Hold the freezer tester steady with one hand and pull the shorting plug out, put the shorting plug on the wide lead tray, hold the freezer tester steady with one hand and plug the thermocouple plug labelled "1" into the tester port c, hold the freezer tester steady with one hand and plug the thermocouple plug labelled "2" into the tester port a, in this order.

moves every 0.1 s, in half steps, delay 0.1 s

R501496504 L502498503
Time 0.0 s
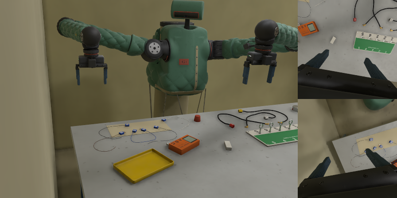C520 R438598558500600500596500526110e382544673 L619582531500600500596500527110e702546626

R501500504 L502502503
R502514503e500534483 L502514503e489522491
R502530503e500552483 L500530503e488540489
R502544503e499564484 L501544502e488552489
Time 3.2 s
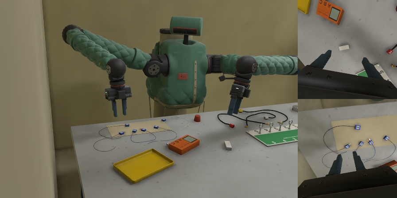C520 R478631539511599490587496549034e399550645 L594620529479595478541529586096e702579623

R618516445485480493500 L432532497499438537500
R619518446485480493500 L431532499500438539500
R620518445485480493500 L430530498503438542500
R614518447484482491500 L430530498505440543500e483542483
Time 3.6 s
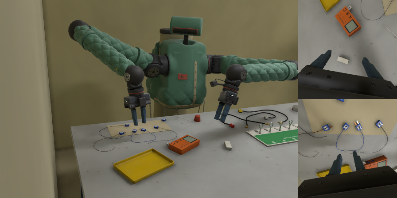C520 R505636526518597482578497562034e413543628 L577628528464587465484531594096e700587621

R603514452487484492500 L430530498507442544500
R586510462488486494500 L431530499507446544500
R570508471490488497500 L437528500508450543500
R553506478492490499500 L448520499509460538500
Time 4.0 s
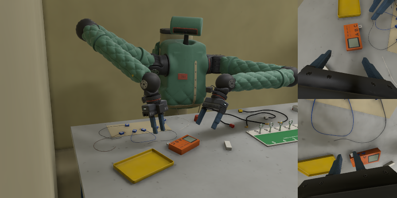C520 R522639518523595477572499569034e425541616 L564635527455577455443514581096e697595618

R537502484493494497500 L458516500507468531500
L467514501507474527500
R506496501 L477508502505484518500
L490500502501492509500
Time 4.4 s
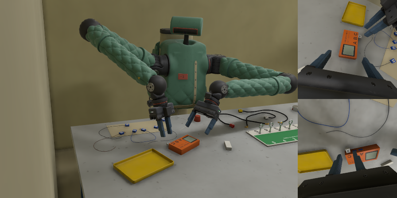C520 R525640516524594476571500571034e428541614 L557638526450571450429500571096e695603616

L498498504500498503500
hold
L503496500
hold
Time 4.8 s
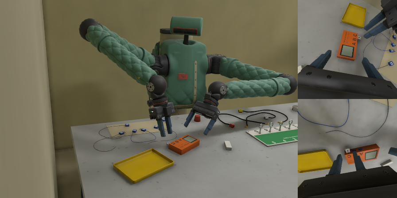C520 R525640516524594476571500571034e428541614 L557638527450571450429500571096e695604616

hold
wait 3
R502494503 L502494506
R502492503
hold
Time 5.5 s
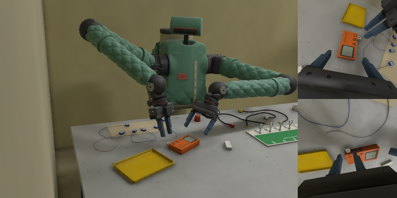C520 R525640516524594476571500571034e428540614 L557638527450571450429500571096e695604616

hold
hold
R504508502500500500495 L495510496500500500490
R506520501 L488524489
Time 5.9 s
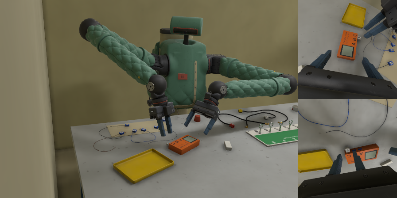C520 R525639516524594476571500571034e429541613 L557638527450571450429500571096e694604616

R506534498 L480542482e469526483
R507538495 L478548479
R508532497500498500500 L483540483
R507520500 L489528491
